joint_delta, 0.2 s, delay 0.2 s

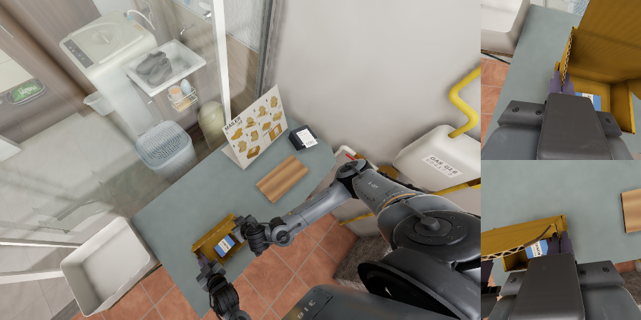R joints 25 40 -96 110 21 -68 74, 317 -108 1050, 49 3 -87, 3 -100 -1, 6. L joints -10 18 -71 88 66 -26 25, 299 95 1017, 80 8 -60, 11 -99 1, 6. Torso joints 782. Base. Camera 210 -38 1895, 36 -27 -89, -61 -79 0

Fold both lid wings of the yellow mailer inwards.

R578398200402969559324494 L495448473330552682590494 B500500500
